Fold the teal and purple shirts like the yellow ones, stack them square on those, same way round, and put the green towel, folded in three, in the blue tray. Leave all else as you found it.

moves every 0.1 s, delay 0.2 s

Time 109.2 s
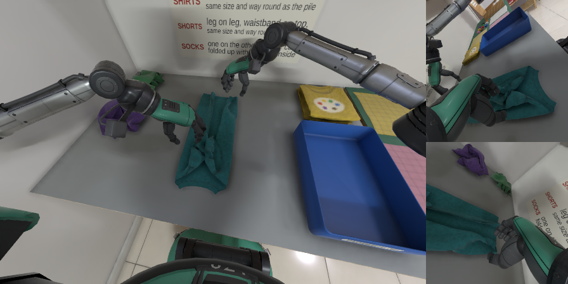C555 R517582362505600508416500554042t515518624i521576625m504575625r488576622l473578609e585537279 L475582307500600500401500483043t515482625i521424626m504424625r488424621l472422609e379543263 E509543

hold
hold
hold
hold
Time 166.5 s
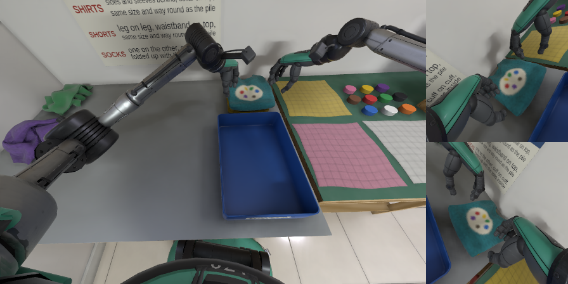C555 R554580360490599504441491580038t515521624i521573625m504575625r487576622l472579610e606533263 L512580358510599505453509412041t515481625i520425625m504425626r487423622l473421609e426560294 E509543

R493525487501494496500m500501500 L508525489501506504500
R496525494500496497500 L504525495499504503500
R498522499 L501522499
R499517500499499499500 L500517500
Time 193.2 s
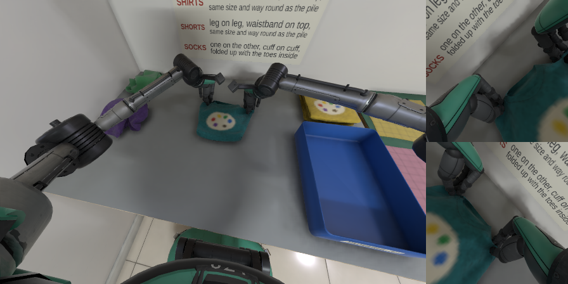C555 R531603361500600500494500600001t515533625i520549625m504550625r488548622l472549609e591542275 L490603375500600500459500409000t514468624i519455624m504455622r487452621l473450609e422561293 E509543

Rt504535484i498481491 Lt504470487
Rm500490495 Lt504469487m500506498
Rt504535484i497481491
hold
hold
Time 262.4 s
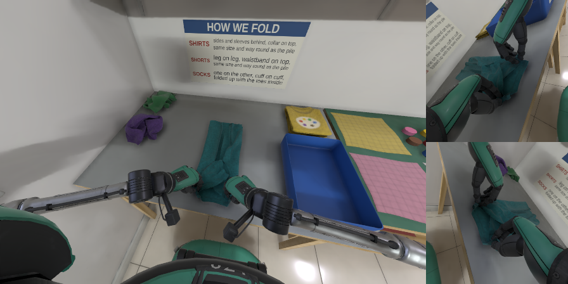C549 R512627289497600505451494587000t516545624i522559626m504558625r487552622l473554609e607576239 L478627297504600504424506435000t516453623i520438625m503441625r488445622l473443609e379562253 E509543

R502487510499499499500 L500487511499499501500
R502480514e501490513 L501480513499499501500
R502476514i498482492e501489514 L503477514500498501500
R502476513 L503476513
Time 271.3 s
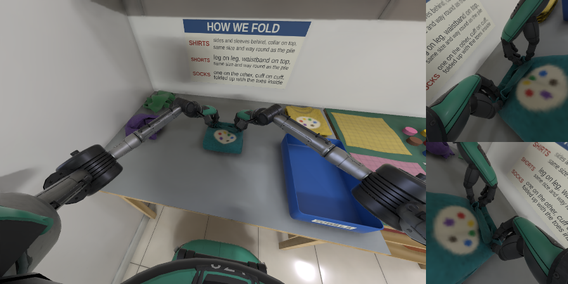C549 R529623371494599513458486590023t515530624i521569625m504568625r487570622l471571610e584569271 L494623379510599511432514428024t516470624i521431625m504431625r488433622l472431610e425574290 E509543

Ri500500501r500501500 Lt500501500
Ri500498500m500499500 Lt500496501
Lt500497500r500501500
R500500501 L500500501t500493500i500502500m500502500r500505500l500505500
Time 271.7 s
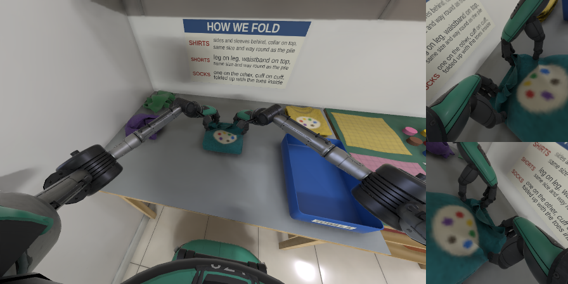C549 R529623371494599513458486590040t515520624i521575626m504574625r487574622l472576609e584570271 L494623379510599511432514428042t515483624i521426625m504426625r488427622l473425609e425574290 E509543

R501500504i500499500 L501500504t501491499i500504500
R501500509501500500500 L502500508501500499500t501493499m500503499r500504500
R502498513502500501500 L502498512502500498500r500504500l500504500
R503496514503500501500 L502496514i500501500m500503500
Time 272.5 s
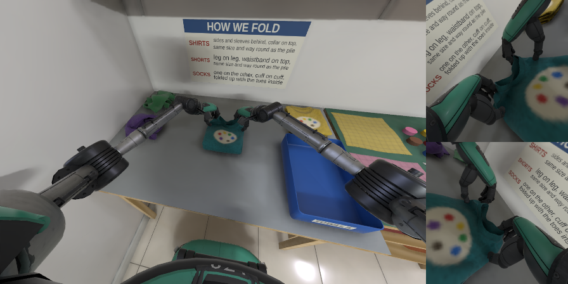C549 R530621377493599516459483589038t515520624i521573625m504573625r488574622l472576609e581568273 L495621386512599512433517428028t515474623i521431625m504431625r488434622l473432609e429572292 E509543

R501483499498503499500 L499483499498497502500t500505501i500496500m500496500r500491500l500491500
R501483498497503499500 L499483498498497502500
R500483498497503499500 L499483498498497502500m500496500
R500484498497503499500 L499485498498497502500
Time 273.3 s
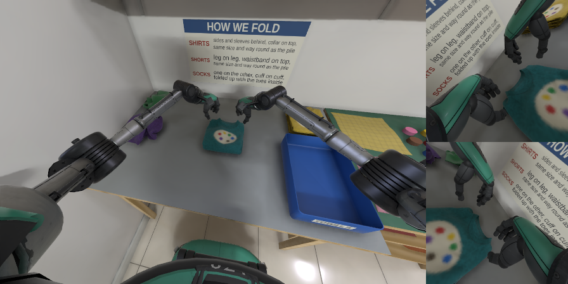C549 R531610377496599510464489593038t515520624i521573625m504573625r488574622l472576609e583562276 L495609385507599509437511423038t515479625i521427625m504427625r488426622l473424609e428568295 E509543

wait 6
R500499500 L500499500
R500498500
Re503505502 L500498500e496503503
Re505509503 Le494508505
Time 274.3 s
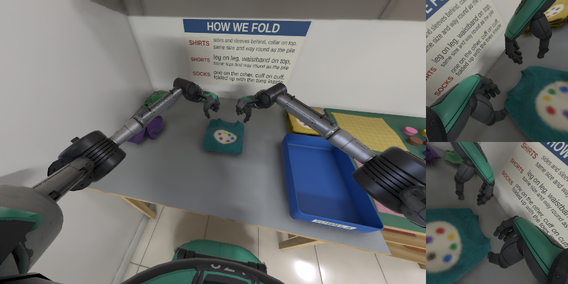C549 R531609377496599510464489593038t515520624i521573625m504573625r488574622l472576609e583562276 L495609386507599509437511423038t515479625i521427625m504427625r488426622l473424609e428568295 E509543

R500500499e507513504 Le493513506
Re507513504 L500497501e494514506
Re507515505 Le494516507
Re507517506 Le494518508
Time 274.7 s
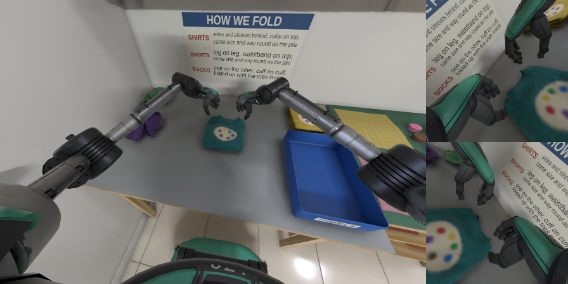C551 R530603375496599510464489593038t515520624i521573625m504573625r488574622l472576609e585561275 L494603383507599509437511423038t515479625i521427625m504427625r488426622l473424609e425567295 E509543

Re508517507 Le494519509
Re508518508 Le495520509
Re507518508 L499498500e495520510
Re506519509 Le496520510
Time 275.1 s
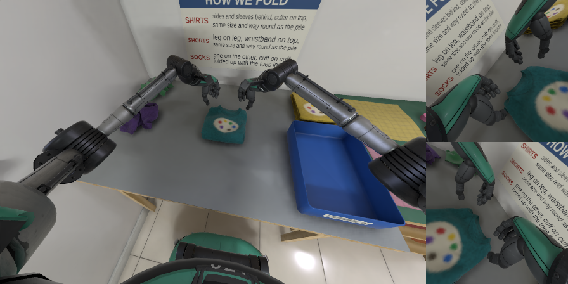C553 R530593371496599510464489593038t515520624i521573625m504573625r488574622l472576609e588558273 L493593379507599509437511423038t515479625i521427625m504427625r488426622l473424609e422564294 E509543

Re506518509 Le497518510
Re505517508 Le497517510
R500499500e504515508 L500499500e498515509
R500501499e503513507 L500500499e499514508
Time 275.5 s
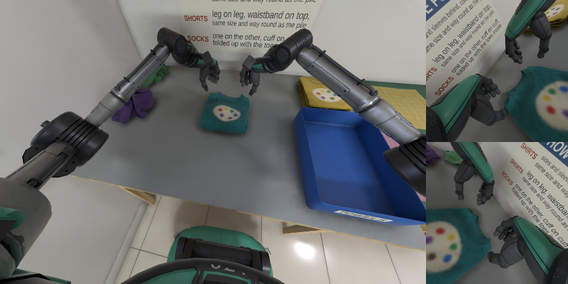C556 R529581366496599510464489593038t515520624i521573625m504573625r488574622l472576609e589554272 L492581374507599509438511423038t515479625i521427625m504427625r488426622l473424609e420560292 E509543

Re503510506 L500501499e499511506
R500501500 Le500508505
L500501500
hold
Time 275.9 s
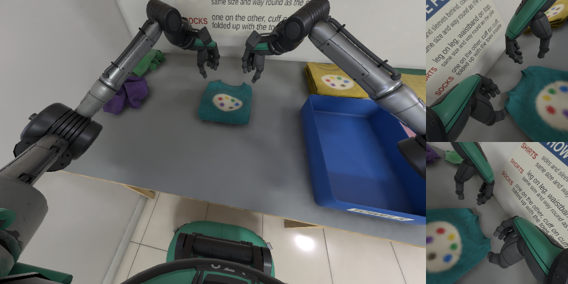C558 R528573362496599510464489593038t515520624i521573625m504573625r488574622l472576609e590550271 L492573370507599509438511423038t515479625i521427625m504427625r488426622l473424609e418557291 E509543

hold
R500501499
hold
hold
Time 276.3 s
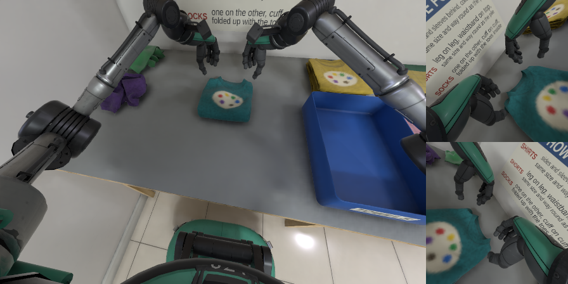C558 R528573362496599510464489593038t515520624i521573625m504573625r488574622l472576609e590550271 L492572370507599509438511423038t515479625i521427625m504427625r488426622l473424609e419556291 E509543

R500504501498502500500t500499500i500502500m500502500r500502500l500502500 L501503501498498500500
R500507502496504501500 L502506501496496501500t500502500i500498500m500498500r500498500l500498500
R499511503493506502500 L503510503493494501500
R500513505492508502500t500499500 L503513504491493501500
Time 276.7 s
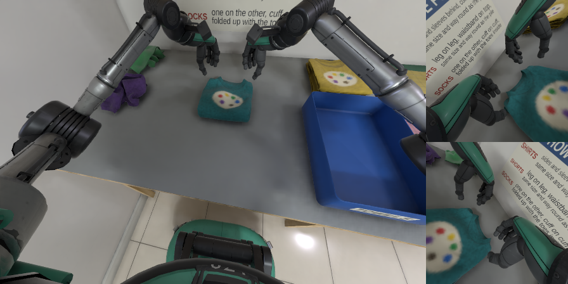C558 R528574362496600508465491593039t515520624i521574625m504574625r488574622l472577609e589550271 L492573370507600507439510421038t515479625i521427625m504427625r488426622l473424609e420556291 E509543

R500515506491508502500 L503516505490492500500
R500515505491508502500 L503516504491492501500
R499512504492507502500 L503512503492493501500
R499508503495505502500 L503508502494495501500
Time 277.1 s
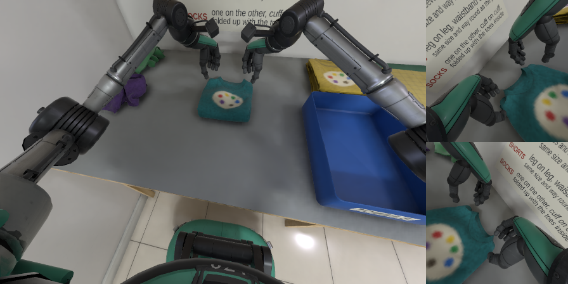C558 R528579364493600497475501597041t515519624i521575625m504575625r488575622l472578609e584550274 L493579372506600495447499415041t515481625i521425625m504425625r488424622l473422609e425556293 E509543

R500504502497503501500
L500502500
hold
hold
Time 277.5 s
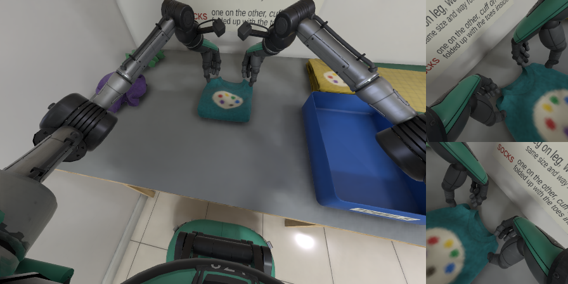C558 R528582364491599491481508598041t515519624i521575625m504575625r488575622l472578609e582550275 L494582372505599488452492413041t515481625i521425625m504425625r488424622l473422609e428555294 E509543

hold
R500503500 L500503500
R500506500 L500506500
R500511500 L500511500
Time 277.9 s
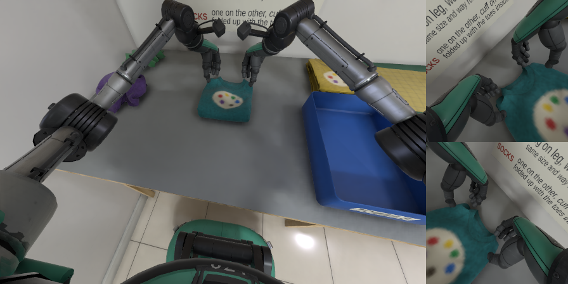C558 R528582365491599491481507598041t515519624i521575625m504575625r488575622l472578609e582550275 L494582372505599489452493413041t515481625i521425625m504425625r488424622l473422609e428555294 E509543

R499514501 L500514499
R499516501 L500515499
R499515500 L500514500
R500512500 L500512500
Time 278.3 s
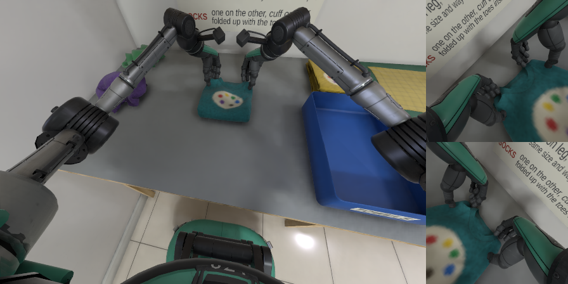C558 R527588365491599491481508598041t515519624i521575625m504575625r488575622l472578609e581552274 L494587372505599489452493413041t515481625i521425625m504425625r488424622l473422609e428557293 E509543

R500509500 L500509500
L500505500
L500505500
Lt500501500
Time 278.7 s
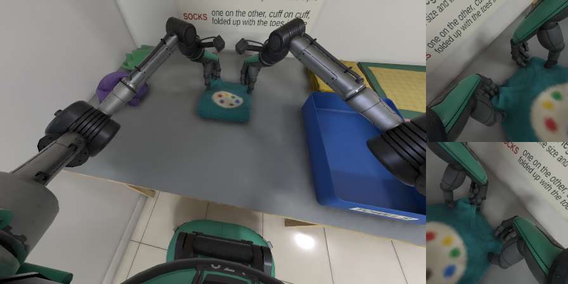C558 R527590365491599491481507598041t515518624i521575625m504575625r488575622l472578609e581554275 L494590373505599489452493413042t515481625i521425625m504425625r488424622l473422609e428559293 E509543

Ri500501500
Rm500501501
Rt499500500
Rt500505500i500496500m500496500r500495500l500494500 Lt500495500i500504500m500505500r500505500l499505500
Rm500495500
Ri500496500m500495500r500495500l500494500 Li500504500m500505500r500505500
Rt500505500i500496500m500495500r500495500l500495500 Lt500495500i500504500m500505500r500505500l500505500
Ri500496500m500495500r500495500l500495500 Lt500495500i500504500m500505500r500505500l500505500
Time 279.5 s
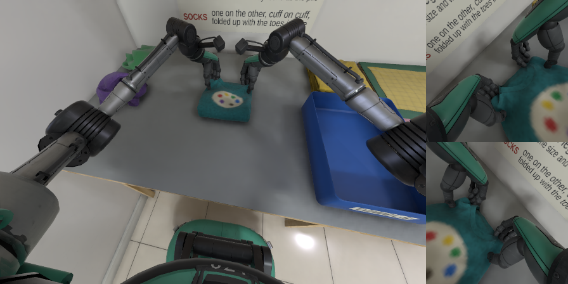C558 R527590365491599491481507598037t515520624i521572625m504571625r488571622l472572609e581554275 L494590373505599489452492413037t515481624i521428625m504429625r488429622l472426609e428558293 E509543

Rt500505500i500496500m500495500r500494500l500495500 Lt500494500i500504500m500505500r500505500l500505500
Rt500506500i500495500m500495500r500494500l500495500 Lt500499500i500504500m500505500r500506500l500505500
Rt500507500m500495500r500494500l500495500 Li500504500m500505500r500505500l500505500
Rt500502500i500495500m500495500r500494500l501495500 Li500505500m500505500r500506500l500505500
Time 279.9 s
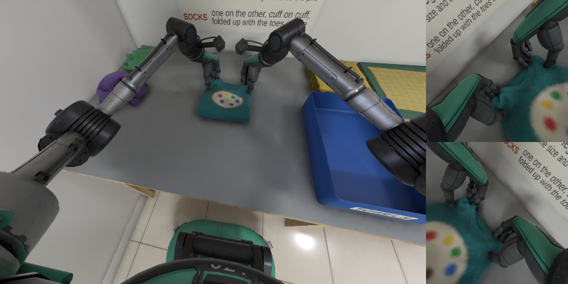C558 R527590365491599491481507598031t515521625i521568625m504566625r488565622l472567609e581553275 L494590373505599489452492413031t515480625i521432625m504434625r488434622l472432609e428558293 E509543

Ri500495500m500495500r500494500l501496500 Li500505500m500505500r500506500l500505500
Ri500495500m500494500r500494500l500496500 L500505500i500505500m500505500r500506500l500505500
Ri500494500m500494500r500494500l500496500 Li500505500m500506500r500506500l500505500
Ri500494500m500494500r500494500l500496500 Li500506500m500506500r500506500l500506500
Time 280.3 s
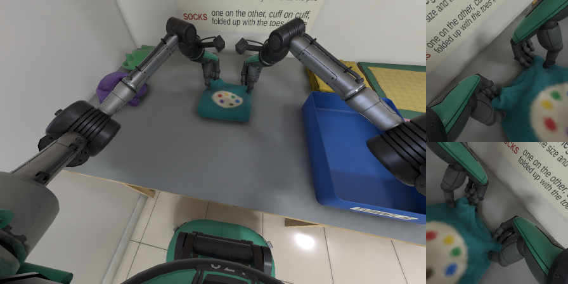C558 R527590365491599491481507598025t515521625i521563626m504560626r488557622l473561609e581553275 L494590373505599489452492413027t515481625i521437626m504440626r488442622l472438609e428558293 E509543

Ri500494499m500494499r500494500l500496500 Li500506500m500506500r500506500l500506500
Ri500493499m500493499r500494499l500496500 Li500507499m500507499r500506499l500506500
Ri500493499m500493499l500496500 Li500507499m500507499r500505499l500506500
Rm500494500l500495500 Li500507499m500507499l500505500
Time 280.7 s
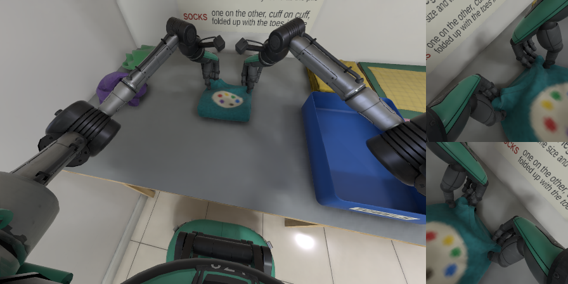C558 R527590365491599491481507598020t515521625i521557626m504554626r487550622l472556609e581553275 L494590373505599489452492413022t515481625i521442626m504446626r488449622l472445609e428558293 E509543

R500505500i499494499m500495499r500499500l500495500 Li500506499
Ri499494499 Li500506499
Li500506499
Rt500507499 Lt500491499i499502499
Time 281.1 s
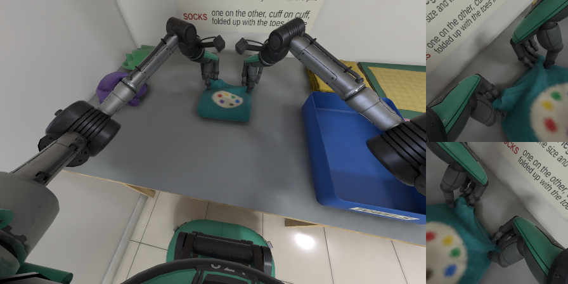C558 R527590365491599491481507598015t516520625i521553626m503549626r487547621l472550609e581553275 L494590373505599489452493413017t515482625i521448626m504452626r488453621l472451609e428558293 E509543

Rt501522496i499493497m501495498 Lt501478496i499507497m501505497
Rt502533491i499487494m501492496 Lt503466491i498513494m501508495
Rt503540486i499483492m502490495 Lt504459486i498516492m501510494
Rt503536485 Li498514493
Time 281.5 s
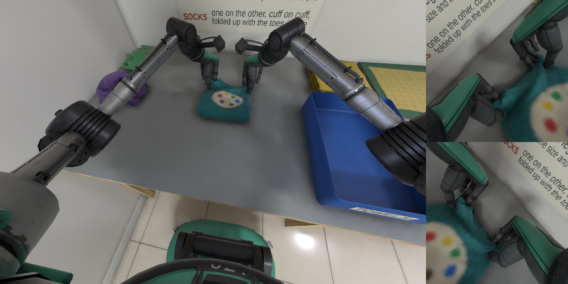C558 R527590365491599491481507598009t516525625i521550625m503548626r487547621l472549609e581553275 L494590373505599489452493413008t515476624i521453624m504453625r488453621l472451609e428558293 E509543

Rt502535485i498483492
Ri500482492 Lt504465486i498516492
Rt502534486m499489494
hold
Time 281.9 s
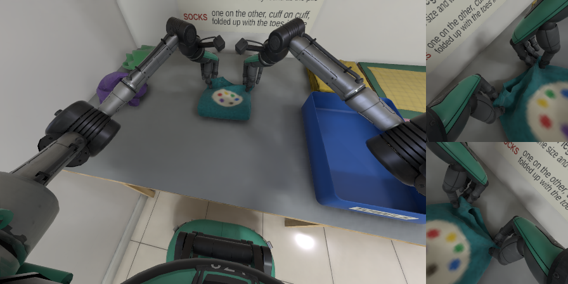C558 R527590365491599491481507598005t517530624i520550625m506549626r487547621l472549609e581553275 L494590373505599489452493413004t516472624i522453625m507452626r488453621l472451609e428559293 E509543

Rt502535485i498481491 Li498517491
hold
R500504501500500500500 L500505501
R500501500 L500501500500500499500
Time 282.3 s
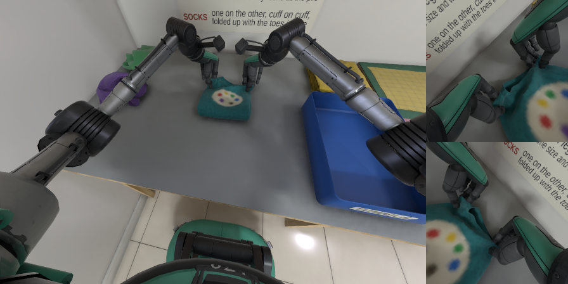C558 R527590365491599491481507598004t517530624i521550625m502548626r487547621l472549609e581553275 L494590373505599489452493413004t516471624i521453625m507452626r488453621l472451609e428559293 E509543

R500495499501500500500t502536485 L500496500501500499500
R500488498502500500500 L499489499502500499500i497517492
R500481497503500500500 L499481497503500499500t503466486
R500476495504500501500i497480490 L499476495504500498500
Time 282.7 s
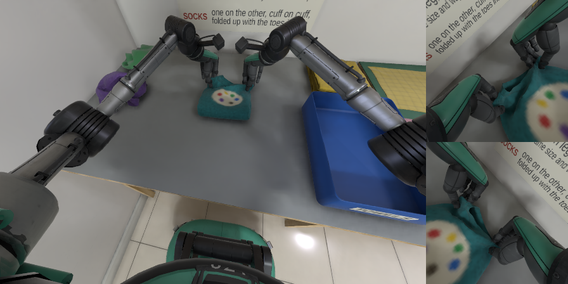C558 R527588364491599493481506598004t517530624i521550626m502548626r487547621l472549609e582553274 L494588372506599490452494413003t516470624i522452625m507452626r488453621l472451609e427558292 E509543

R499476494504500501500 L499476494503500498500t503466486
R499477492503500501500 L498477493503500498500
R499478491502500500500e510493499 L498478492503500498500
R499478490503500500500 L498478491503500498500e489496500
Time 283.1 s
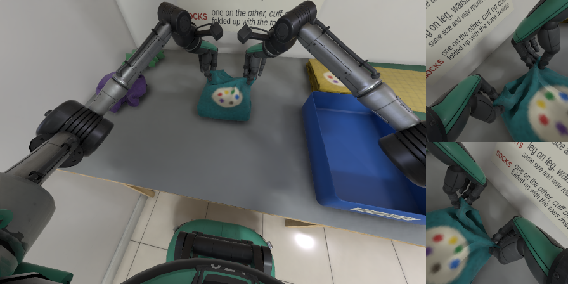C558 R527579363490599498481500598004t517531624i523550626m502549626r487547621l472549609e585552273 L493579370509599494452499412003t516470624i522453625m507452626r488453621l472451609e424557292 E509543

R499479490503500501500 L498479490502500499500
R499478490503500501500 L498477490502500499500
R499479489503500501500 L498479489502500498500
R499482491 L498483491502500498500
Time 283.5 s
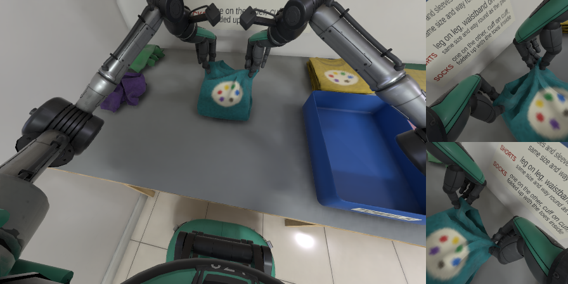C558 R526569359489599502481496598004t517531624i523551626m502549626r487547621l472549609e589549272 L493569366511599498452504412003t516470624i522453625m507452626r488453621l472451609e420555292 E509543

R499488494501500500500 L499488494502500499500
R499494497 L500494497
R500498499
hold
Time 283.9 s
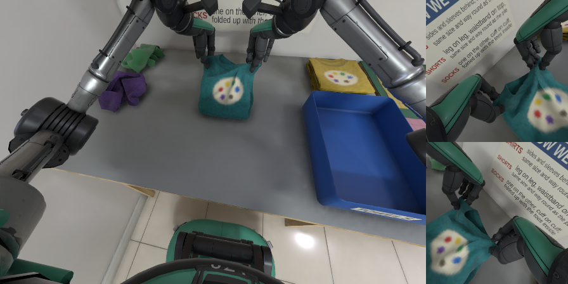C558 R526564356489599505481493598004t517531624i523551626m502549626r487547621l472549609e590548271 L492564364512599501452507412003t516470624i522453625m507452626r488453621l472451609e418555291 E509543

R500500500
hold
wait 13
R500494498502500501500 L499494498501500500500
R500488496503500501500 L499488495502500499500
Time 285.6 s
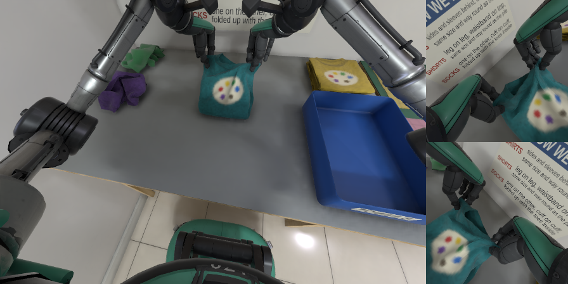C558 R526564356489599504481494598004t517531624i523551626m502549626r487547621l472549609e590547271 L492564364512599501452507412003t516470624i522453625m507452626r488453621l472451609e418555291 E509543

R500480492505500501500 L498480492504500498500
R499475490506500501500 L497476489505500497500
R498473489506500501500 L497473488505500497500
R499473490506500501500 L497472488505500497500
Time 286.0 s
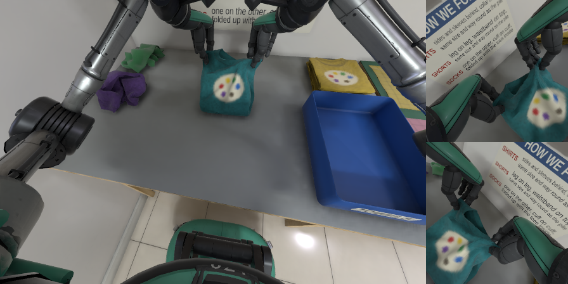C558 R525557354487599511481487597004t517531624i523551626m502549627r487547621l472549609e592547270 L492557361515599506452512413003t516470624i522453625m507452626r488453621l472451609e416554291 E509543

R499473491506500501500 L498472490506500497500
R500472493506500501500i496479490 L499472492506500497500
R500472495506500501500 L499473495506500497500i497518491
R501472498507500502500e505490499 L500473497506500496500
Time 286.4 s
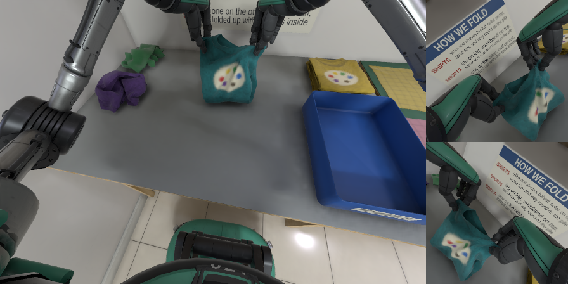C558 R525546351486597519482479596004t517531624i522551626m502549627r487547621l472549609e594544269 L491546357519597514453521414003t516470624i522452625m507451626r488453621l472451609e413552290 E509543

R502473500507499502500 L501472500506500496500
R504473502508500501500 L502472501507501496500
R504472503508500501500 L503472502507501496500
R504472503508500502500 L503473502507500496500
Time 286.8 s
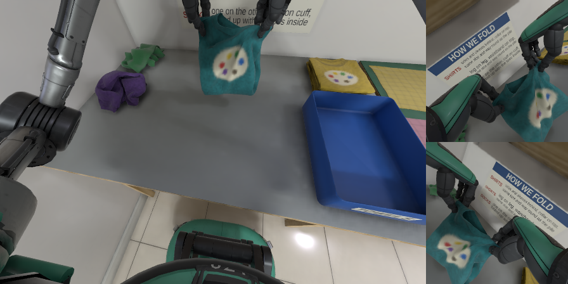C558 R526535351484595528482469593003t517532624i522552626m502549627r487547621l472549609e596541269 L492535357524595522454531417003t516469624i521452625m507451626r488453621l472451609e413550291 E509543

R503477503506500502500 L503477501506500497500
R503484502505500501500 L502483501504500498500
R502491501 L501491500502500499500
R501496500
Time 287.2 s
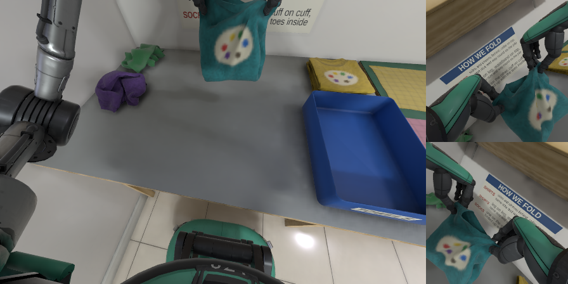C558 R527526353482591537483460590003t517532624i522552626m502549627r487547621l472549609e596539269 L493526358528591529455539420003t516469624i521452625m507451627r488453621l472451609e414548292 E509543

hold
hold
hold
hold
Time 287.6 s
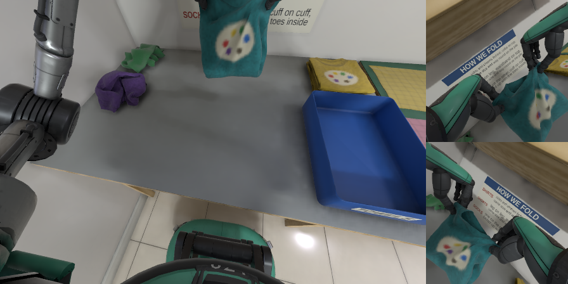C558 R527525353482591538483460590003t517532624i522552626m502549627r487547621l472549609e596539269 L493525358528591530456540420003t516469624i521452625m507451627r488453621l472451609e415547292 E509543

hold
hold
hold
hold
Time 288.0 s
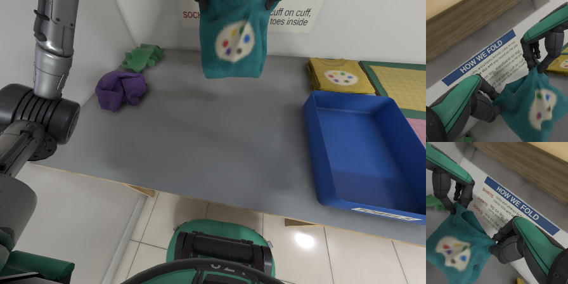C558 R527525353482591538483460590003t517532624i522552626m502549627r487547621l472549609e596539269 L493525358528591530456540420003t516469624i521452625m507451627r488453621l472451609e415547292 E509543

hold
hold
hold
B502496497
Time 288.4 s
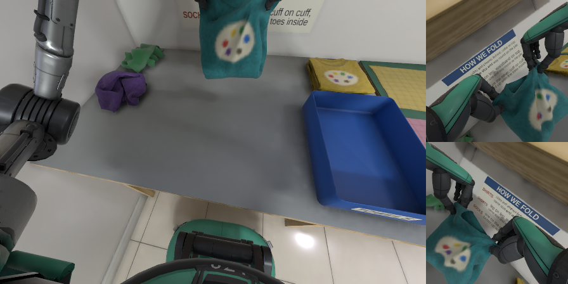C558 R527525353482591537483460590003t517532624i522552626m502549627r487547621l472549609e596539269 L493525358528591530456540420003t516469624i521452625m507451627r488453621l472451609e415547292 E509543

B508485489
B515471478
B521458469
B525449462
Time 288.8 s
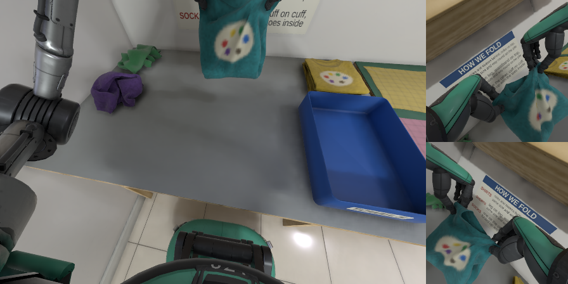C558 R527525353483591538482459590003t517532624i522552626m502549627r487547621l472549609e598539270 L493525359529591530456541420003t516469624i521452625m507451627r488453621l472451609e416548293 E509543

B528444459
B528444458
B526448461
B522455466
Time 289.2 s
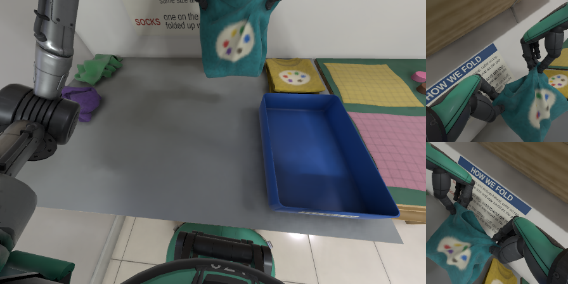C558 R527525353482591537483460590003t517532624i522552626m502550627r487547622l472549609e596539269 L493525358528591530456540420003t516469624i521452625m507451627r488453621l472451609e414547292 E509543

B517466474
B511479484
hold
hold
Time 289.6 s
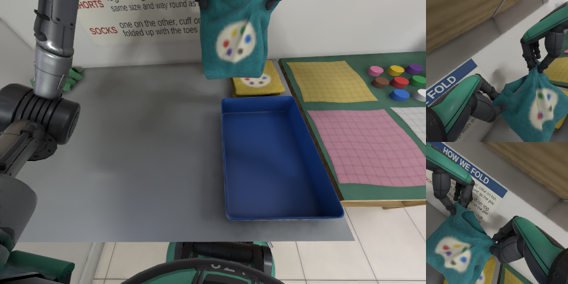C558 R527526353482591537483460590003t516532624i522552626m502550627r487547622l472549609e595539269 L493525358527591530455540420003t516469624i521452625m507451626r488453621l472451609e413547292 E509543

hold
hold
hold
hold
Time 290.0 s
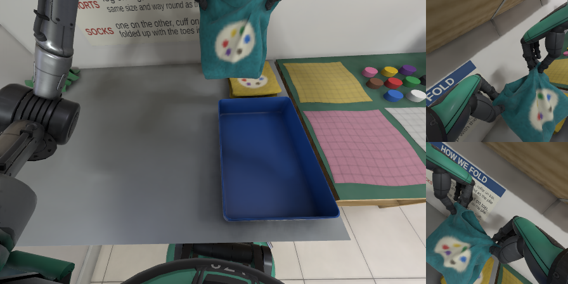C558 R527525353482591538482460590003t516532624i522552626m502550627r487547622l472549609e597539269 L493525358528591530456540420003t516469624i521452625m507451626r488453621l472451609e415547292 E509543

hold
hold
hold
hold
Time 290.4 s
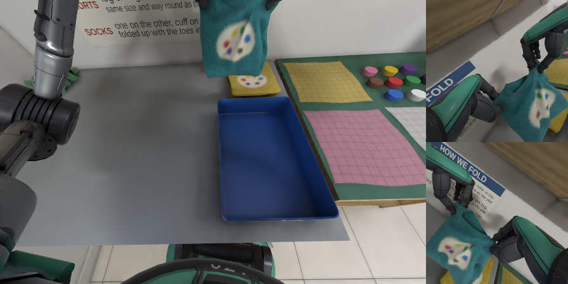C558 R527525353482591538482460590003t516532624i522552626m502550627r487547622l472549609e596539269 L493525358528591530456540420003t516469624i521452625m507451626r488453621l472451609e415547292 E509543

hold
hold
hold
hold
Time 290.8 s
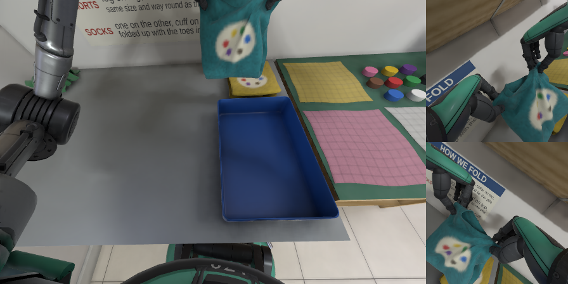C558 R527525353482591538483460590003t516532624i522552626m502550627r487547622l472549609e596539269 L493525358528591530456540420003t516469624i521452625m507451626r488453621l472451609e415547292 E509543

hold
hold
hold
R506500500500498500500 L506500498500498500500
